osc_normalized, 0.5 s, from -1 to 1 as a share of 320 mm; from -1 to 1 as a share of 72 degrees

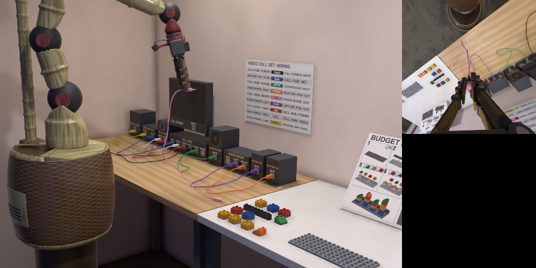R 403 -262 1222, 16 -12 -98, 59 81 -1, 11. Base. Camera -852 -1718 1451, 66 72 -21, 74 -68 0

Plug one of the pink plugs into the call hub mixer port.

[0.106, 0.025, 0.325, -0.001, 0.000, 0.390, 1.00, 0.000, 0.000, 0.000]
